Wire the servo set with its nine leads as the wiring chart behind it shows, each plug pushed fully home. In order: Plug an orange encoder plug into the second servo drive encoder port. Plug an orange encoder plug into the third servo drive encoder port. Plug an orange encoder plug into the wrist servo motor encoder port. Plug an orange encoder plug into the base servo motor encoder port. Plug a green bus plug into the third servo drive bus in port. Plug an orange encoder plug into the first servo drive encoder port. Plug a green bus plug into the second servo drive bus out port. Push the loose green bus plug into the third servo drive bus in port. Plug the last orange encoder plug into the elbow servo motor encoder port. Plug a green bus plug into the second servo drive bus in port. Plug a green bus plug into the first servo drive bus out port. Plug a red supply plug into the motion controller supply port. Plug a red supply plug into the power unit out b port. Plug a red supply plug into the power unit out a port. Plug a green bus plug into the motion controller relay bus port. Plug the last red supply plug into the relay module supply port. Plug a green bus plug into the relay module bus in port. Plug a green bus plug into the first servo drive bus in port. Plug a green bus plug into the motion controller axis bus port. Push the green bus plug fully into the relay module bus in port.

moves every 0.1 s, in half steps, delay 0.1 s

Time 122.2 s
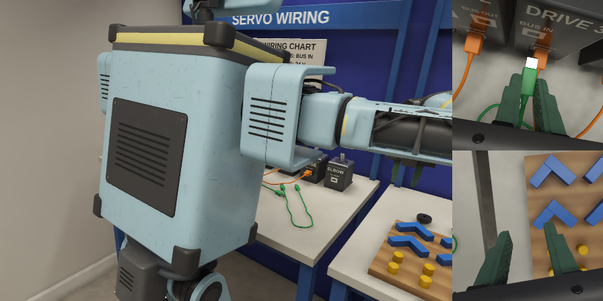C520 R625591438516595526586500449036e608534346 L536617573532586539578500437015e447539552

hold
hold
L504500512498502499500
L509502524497504501500
L513502523
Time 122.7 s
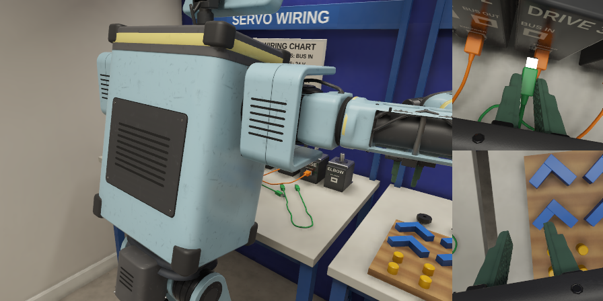C520 R625591438516595526586500449036e608534346 L536617575532586539578499437015e447539552

L515500518500502500500
L512498514
L510500514
L512502514
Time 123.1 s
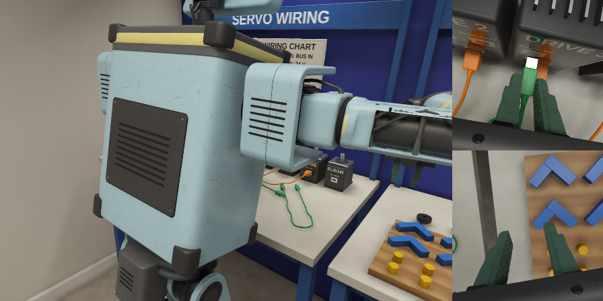C520 R625591438516595526586500449036e608534346 L539617579532587537576499435015e450540551

L512500514
L513502517
L517502520
L515502520
